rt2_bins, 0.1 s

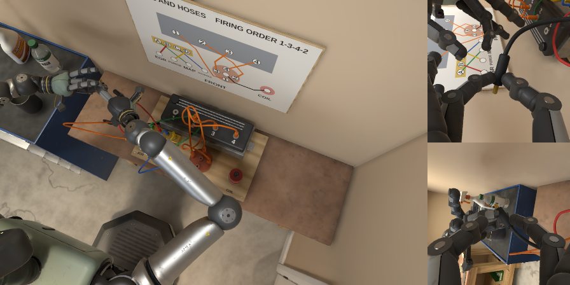R 611 102 375, 51 78 -36, 23 -52 -82, 26, tips 0 -23 144, 23 102 129, 0 21 147, -23 103 129. L 619 165 345, 43 -89 -18, -1 19 -98, 6, tips 0 13 144, 23 -77 145, 0 -11 146, -23 -82 143. Base. Camera 308 -400 1309, 27 11 -96, 38 -93 0

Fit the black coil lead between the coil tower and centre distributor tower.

0 128 127 129 128 128 128 202 128 128 128 128 128 128 128 128 128 128 128 128 128 128 128 128 128 128 255 128 128 128 128 128 128 128 128 128 128 128 128 128 128 128
